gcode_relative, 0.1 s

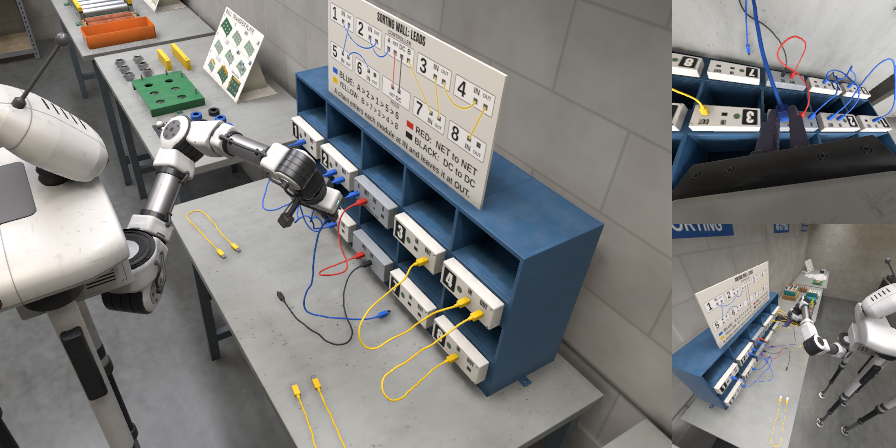R 688 -56 367, 47 25 -85, -47 88 -1, 14. Base. Camera 176 -976 1173, 39 68 -62, 87 -50 0

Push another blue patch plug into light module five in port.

G91 G1 X-1.8 Y0.7 Z24.3 A0.3 B-1.7 C-4.1 S0.0
